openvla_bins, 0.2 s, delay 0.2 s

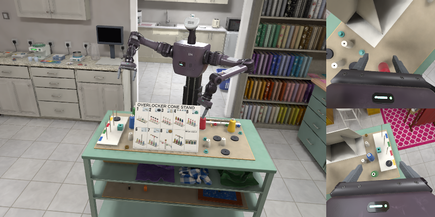R -281 -230 1811, -17 98 -12, -97 -14 18, 110. L 267 44 1754, -36 90 25, -52 -42 74, 71. Base. Camera 1808, 4 -89 -46

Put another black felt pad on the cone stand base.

127 128 128 128 128 128 255 127 128 128 128 128 128 165 118 147 140
